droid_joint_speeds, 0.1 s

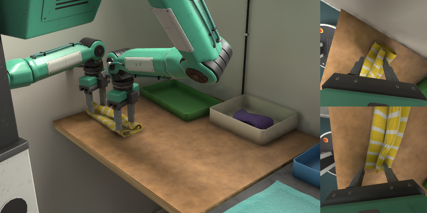R joints 40 4 -88 77 -139 78 -17, 420 90 45, 0 0 -100, 100 8 0, 56. L joints 1 7 -5 93 7 -92 100, 468 262 44, 1 -1 -100, 100 8 1, 56. Torso joints 822. Base. Camera -484 -729 639, 73 55 -41, 59 -81 -2

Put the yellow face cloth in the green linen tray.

[0.04, 0.03, 0.02, 0.19, 0.03, 0.15, 0.08, 0.49, -0.02, 0.02, 0.02, 0.20, 0.02, -0.17, 0.01, 0.49, -0.005, 0.000, 0.000, 0.00]
